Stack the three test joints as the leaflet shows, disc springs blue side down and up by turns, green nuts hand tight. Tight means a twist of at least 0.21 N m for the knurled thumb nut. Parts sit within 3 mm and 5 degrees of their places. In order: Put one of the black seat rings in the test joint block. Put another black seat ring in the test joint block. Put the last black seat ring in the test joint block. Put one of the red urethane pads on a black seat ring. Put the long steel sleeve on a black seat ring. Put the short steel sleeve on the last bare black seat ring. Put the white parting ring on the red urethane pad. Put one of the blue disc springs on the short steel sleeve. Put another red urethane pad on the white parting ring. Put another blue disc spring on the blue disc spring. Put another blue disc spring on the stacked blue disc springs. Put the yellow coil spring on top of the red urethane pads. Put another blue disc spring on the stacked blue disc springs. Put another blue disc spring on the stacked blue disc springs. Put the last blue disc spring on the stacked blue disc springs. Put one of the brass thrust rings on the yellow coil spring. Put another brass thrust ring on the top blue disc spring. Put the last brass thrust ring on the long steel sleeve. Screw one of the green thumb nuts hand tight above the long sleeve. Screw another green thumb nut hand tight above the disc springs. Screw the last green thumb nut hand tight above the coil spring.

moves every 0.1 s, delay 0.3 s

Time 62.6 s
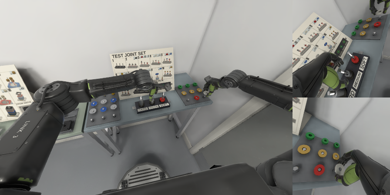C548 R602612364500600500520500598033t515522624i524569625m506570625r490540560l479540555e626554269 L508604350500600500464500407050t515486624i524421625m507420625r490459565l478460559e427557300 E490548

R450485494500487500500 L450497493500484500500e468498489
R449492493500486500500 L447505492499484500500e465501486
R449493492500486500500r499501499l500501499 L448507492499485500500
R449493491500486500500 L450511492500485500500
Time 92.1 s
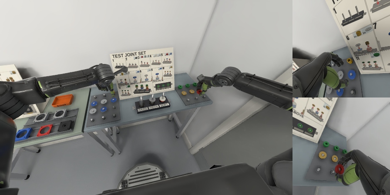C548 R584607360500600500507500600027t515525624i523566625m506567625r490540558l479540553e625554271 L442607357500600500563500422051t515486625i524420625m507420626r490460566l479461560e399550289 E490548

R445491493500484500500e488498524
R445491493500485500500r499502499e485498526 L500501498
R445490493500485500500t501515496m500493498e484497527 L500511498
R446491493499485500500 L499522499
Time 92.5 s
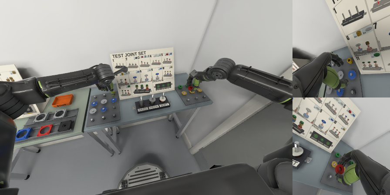C548 R563600357500600500484500599027t515525624i523566625m506567625r490541557l478542551e621553279 L442607357500600500563500422051t515486625i524420625m507420626r490460566l479461560e399550288 E490548

R446492493500486501500 L499530500e502513501
R448494494500488501500 L500532500e504514502
R460504494500492500500 L500529499e503513501
R474514496 L500523498
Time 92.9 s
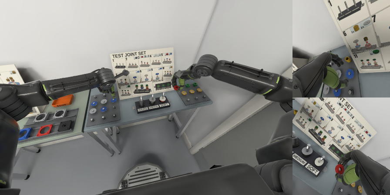C548 R540596355500600500463500593026t515525624i523566625m506567625r490543556l478542551e613552291 L442615357500600500563500422051t515486625i524421625m507420626r490460566l479461560e400554289 E490548

R487514497 L500515498
R496507499 L500507499
R500502499 L500502499
hold
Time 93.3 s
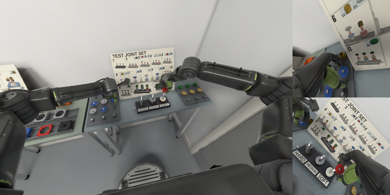C548 R527601354501600500456500590026t515525624i523566625m506567625r490543556l478542551e607554298 L443626357499600500563500422051t515486625i524421625m507420626r490460566l479461560e401559289 E490548

R500499499 L499500499500500499500
Lm499500500
Lm499500500
L500500499
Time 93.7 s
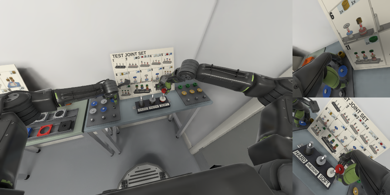C548 R527602354500600500456500590026t515525624i523566625m506567625r490543556l478542551e607554298 L442627357500600500563500422051t515486625i524421625m507420625r490460566l479461560e401560289 E490548

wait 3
R499500499
R499502499
R499503499 Lm501500500
R499506499
R500516499
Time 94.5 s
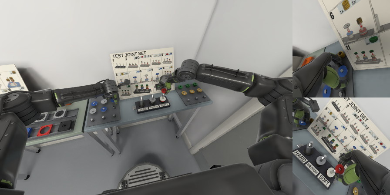C548 R527602354500600500456500590026t515525624i523566625m506567625r490543556l478542551e607555298 L442627357500600500563500422050t515486625i524421625m506421625r490460566l479461560e401560289 E490548

R500526499
R500530499
R499528498 Lt500500499
R499517498
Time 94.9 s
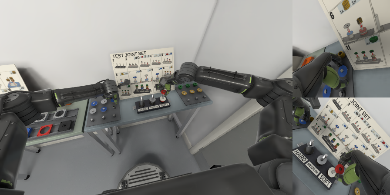C548 R527608354500600500456500590026t515525624i523566625m506567625r490543556l478542551e607558298 L442627357500600500563500422050t515486625i524421625m507421625r490460566l479461560e401560289 E490548

hold
R500500499 Lm500500501
Lt500500501
Rt500510498i500494499m500495498 Lt500495501i500505500m500505501
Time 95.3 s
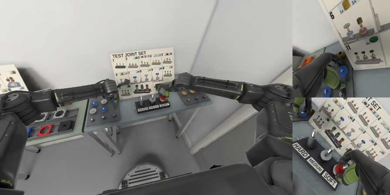C548 R527617354500600500456500590026t515525624i523566625m506567625r490543556l478542551e606561298 L442627357500600500563500422050t515486624i524421625m507421625r490460566l479461560e401560289 E490548

Rt500504500i500498500m500498500 L500499499m500505500
Rt500499500i500501500m500501500 L501499500t500495500i500505500m500506500
Rt500497500i499504500m500503500 Lt500496500i500505500m500506500
R500499498t500496500i500505500m500506500 Lt500496500i500505500m500506500
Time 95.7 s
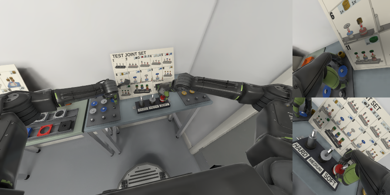C548 R527617354500600500456500590027t514525624i524566625m506567625r490543556l478542551e606561298 L442627357500600500563500422046t515484625i524423625m507422626r490460566l479461560e401560289 E490548

R500488499t501491500i500510500m500511500r500500503l501498502 Lt500496500i500505500m500506500
R499473499t501494500i500507500m500510500r500499504l501497503 Lt500496500i500506500m500500499
R499459499500502500500m500505500r500498507l501498506e500483502 Lt500499499i500501499m500502499
R502455500500505500500r500499504l500499504e500480502 Lt500497499i500501499m500503499r500500498l500500499
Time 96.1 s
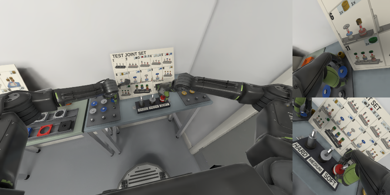C548 R527617354500600500456500590035t514521624i523571625m506571625r490543556l478542551e607561298 L443627357500600500563500422035t515479625i524429626m507428626r490460566l479461560e401560289 E490548

R515464506500509500500m500499500r500500504 Lr500500497l500500498
R529478511500512500500r500500502l500500502 Lt500498500i499502500
R539492516500513500500r500500502 Lr500500498l501499498
R544503519500513500500r500500502
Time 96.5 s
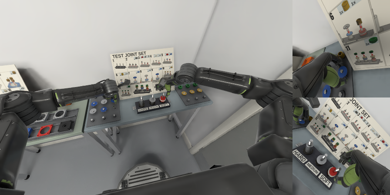C548 R528601354500600500461500592047t515516624i523577625m506578625r490541563l479539557e608554297 L443627357500600500563500422034t515478624i524429625m507428625r490460566l479461559e401560289 E490548

R546508519500513500500l501500502
R547508519500513500500r500499501
R546508519501513500500
R543511517501512499500e507500491 L500498498
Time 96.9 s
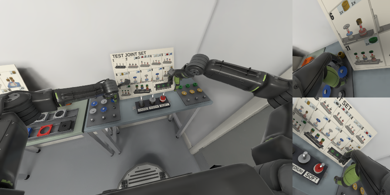C548 R545599362500600500479500598046t515516624i523577625m506578625r490541565l478539558e613554291 L443627357500600500563500422034t515478624i524429626m507428626r490460563l479460557e401560289 E490548

R533517513500509499500 L499493498
R521523508500506500500 L499485499r500499499
R510524503 L499476499
R503520500 L499470499
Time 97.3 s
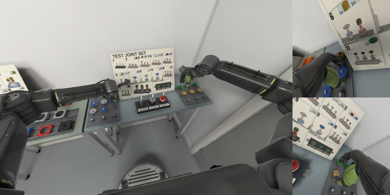C548 R565604370500600500498500600046t515516624i523577625m506578625r490540566l479539560e616555287 L443627357500600500563500422034t515477624i524429626m507428626r490460563l479460557e401559289 E490548

R499511499501501499500 L500466498
L501465497
L505465493500505500500e496481497
L511469487500511500500e495481496
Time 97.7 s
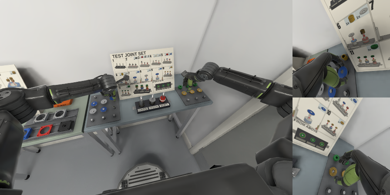C548 R569614371500600500501500600046t515516624i523577625m506578625r490540566l479539560e616558287 L443616357500600500563500422034t515478625i523430625m507429626r490459562l479460557e399554289 E490548

L519475483500515500500
L527483482500517500500
L532487486500518500500
L536492491500518500500
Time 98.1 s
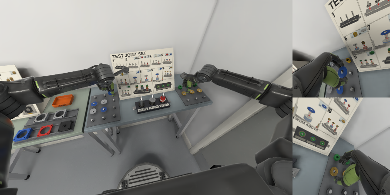C548 R569614371500600500502500600046t515516624i523577625m506578625r490540566l479539560e616558287 L447603353500600500554500416034t515479625i523430625m507429626r490459562l479460557e397547287 E490548

L537495496500518500500
L538496499500518500500e516496510
L538497500500518500500
L538497500500517500500
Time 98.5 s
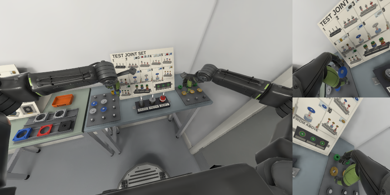C548 R569614372500600500502500600046t515516624i523577625m506578625r490540566l479539560e616558287 L461598348500600500530500405034t515479625i523430625m507429626r490459562l479460557e401546290 E490548

L537497500500517499500
L537497500500518499500
L537497501501518499500e520499509
L538496501501518500500
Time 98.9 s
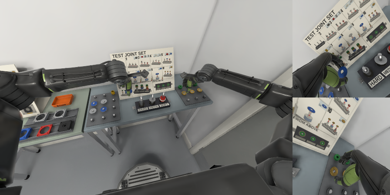C548 R569614372500600500502500600046t515516624i523577625m506578625r490540566l479539560e616558287 L478597349499600500504500400034t515479625i523430625m507429626r490459562l479460557e409545294 E490548

L537496500500518500500
L536498500500516499500
L531504500501510499500
L525510499
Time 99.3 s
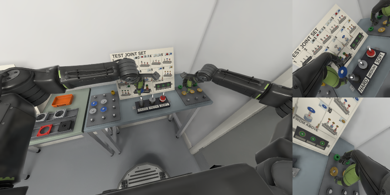C548 R569614372500600500502500600046t515516624i523577625m506578625r490540566l479539560e616558287 L495596350499600500476500403034t515479625i523430625m507429626r490459562l479460557e418545298 E490548

L515515499500501500500
L507515499
L501512499
L499507499
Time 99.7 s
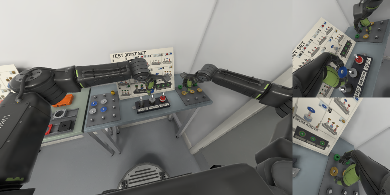C548 R568614371500600500502500600046t515516624i523577625m506578625r490540566l479539560e616558287 L507599350500600500464500407034t515479625i523430625m507429626r490459562l479460557e427548300 E490548

hold
hold
hold
hold
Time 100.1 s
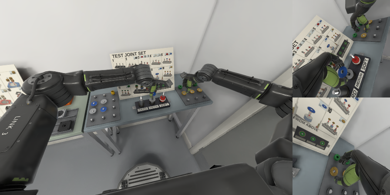C548 R568614371500600500502500600046t515516624i523577625m506578625r490540566l479539560e616558287 L508604350500600500464500407034t515479625i523430625m507429626r490459562l479460557e427551300 E490548

L499499499
Le501496500
hold
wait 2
L500499500
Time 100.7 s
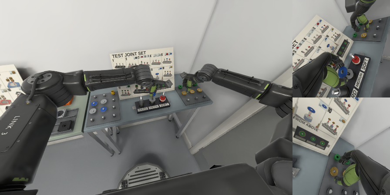C548 R568614371500600500502500600046t515516624i523577625m506578625r490540566l479539560e616558287 L508604350500600500464500407034t515479625i523430625m507429626r490459562l479460557e427549300 E490548

hold
L500500500
L499501499
L499502499
L499504499
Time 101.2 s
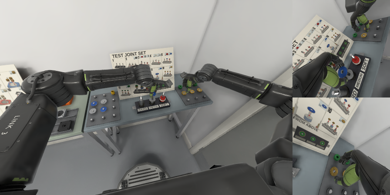C548 R568614371500600500502500600046t515516624i523577625m506578625r490540566l479539560e616558287 L509604351500600500464500407034t515479625i523430625m507429626r490459562l479460557e428550301 E490548

L500508499
L500511498
L499515499
L499518499
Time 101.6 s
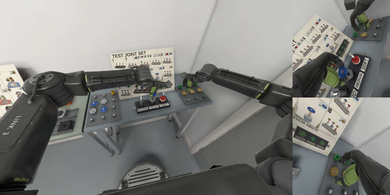C548 R568614371500600500502500600046t515516624i523577625m506578625r490540566l479539560e616558287 L509607351500600500464500407034t515479625i523430625m507429626r490459562l479460557e428551301 E490548

L499516499
L499512499
L499506499
hold
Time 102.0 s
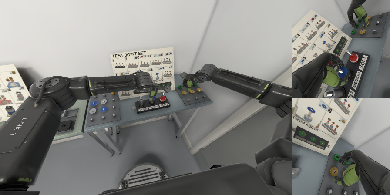C548 R568614371500600500502500600046t515516624i523577625m506578625r490540566l479539560e616558287 L509614350500600500464500407034t515479625i523430625m507429626r490459562l479460557e428556301 E490548

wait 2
L499500499t500498500i500501500m500501500
L499498499t500501500i500501500m500501500
L499486499t500502500i500498500m500498500
L499471499t500504500i500495500m500495500e498483500
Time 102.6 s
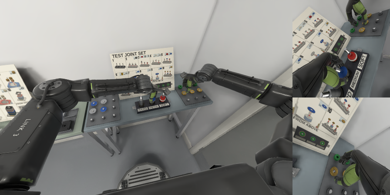C548 R568614371500600500502500600046t515516624i523577625m506578625r490540566l479539560e616558287 L509616351500600500464500407034t515479625i523430625m507429626r490459562l479460557e428557301 E490548

Re499499501 L498459499t500508500i500491500m500491500r500500501l500500501e498476500
L494456499500499500500t500505500m500493500r500500502e496476499
L477469499500496500500l500500502e483482495
Re500498501 L459484500500492500500r500500502
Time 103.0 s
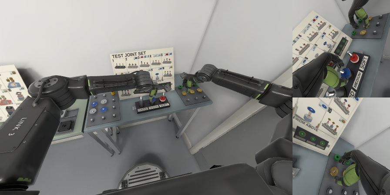C548 R568615372500600500502500600046t515516624i523577625m506578625r490540566l479539560e616558287 L508607351500600500464500407043t515483625i524425626m507424626r490459563l479460557e427552301 E490548

L448495500500489500500l500501501
L447500500500488500500r500501501l500501501
L447505500500488500500r500501501
L448507500500488500500e468504484
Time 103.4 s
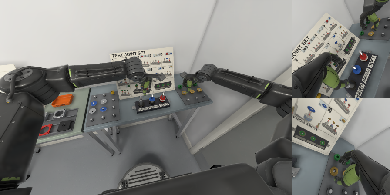C548 R568613372500600500502500600046t515516624i523577625m506578625r490540566l479539560e616556287 L494597351500600501474501403050t515486625i524421626m507420626r490459565l479460559e416545297 E490548

L448510500500488500500e470504483
L448512500500488500500e472504482
L448513500499488500500
L449512501500488500500
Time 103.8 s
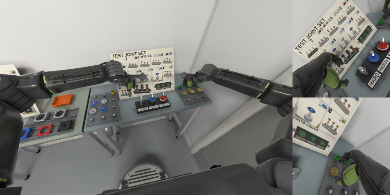C548 R569614372500600500502500600046t515516624i523577625m506578625r490540566l479539560e616557287 L471601352500600501492501400050t515486625i524421626m507420626r490460566l479461559e401548290 E490548

L449513500500488500500
L449514500500488500500e479506481
L449514501500488500500e481503481
L452515500500490500500
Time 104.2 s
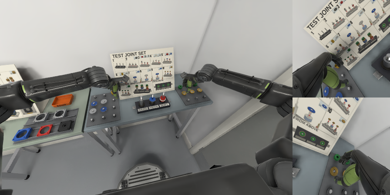C548 R569614372500600500502500600046t515516624i523577625m506578625r490540566l479539560e616556287 L449607352500600500510500401050t515486625i524421626m507420626r490460566l479461559e390551281 E490548

L463522499
L477527500500498500500
L489528500
L497524499
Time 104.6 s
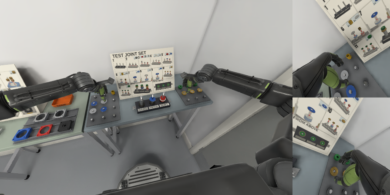C548 R569614372500600500502500600046t515516624i523577625m506578625r490540566l479539560e617556287 L430614352501600500524500403050t515486625i524421626m507420626r490460566l479461559e383554273 E490548

R500499499 L500516499
L501508499
L501502499
hold
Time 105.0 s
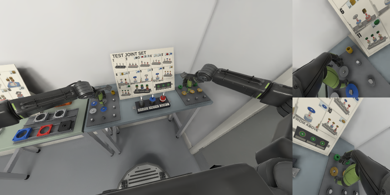C548 R569614372500600500502500600046t515516624i523577625m506578625r490540566l479539560e616556287 L427625353500600500524500403050t515486625i524421626m507420626r490460566l479461559e382559273 E490548

hold
hold
hold
L499499499
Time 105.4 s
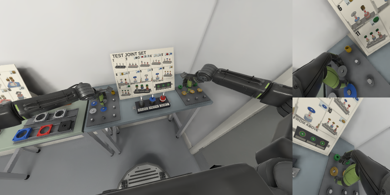C548 R569614372500600500502500600046t515516624i523577625m506578625r490540566l479539560e616556287 L427626353500600500524500403050t515486625i524421626m507420626r490460566l479461559e383559273 E490548

hold
hold
L499499500t500496500i500504500m500504500
Lt500495500i500505500m500506500
L499499500t500495500i500505500
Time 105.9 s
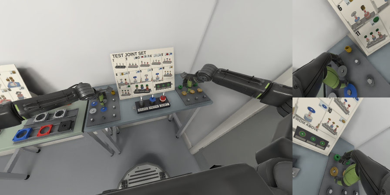C548 R569614372500600500502500600046t515516624i523577625m506578625r490540566l479539560e616556287 L427626353500600500524500403050t515486625i524421626m507420626r490460566l479461559e383559273 E490548

Lt500495500i500505500m500506500
Lt500495500i500506500m500506500
Li500505500m500506500
Lt500495500i500501500m500500499
